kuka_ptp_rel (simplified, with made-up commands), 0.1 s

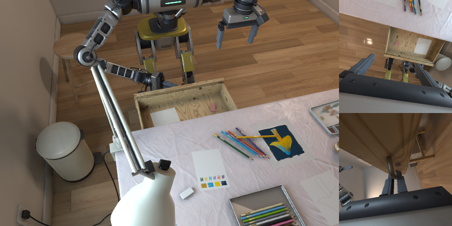R joints 51 48 -123 112 -94 -53 48, 328 -44 37, 60 80 0, 0 0 -100, 10. L joints 131 19 -114 66 -51 98 -138, 493 124 391, 0 0 -100, 0 -100 0, 110. Torso joints 241. Camera 1116 -276 893, -59 15 -79, 25 97 0

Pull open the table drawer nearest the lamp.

R: GRIP(0.3)
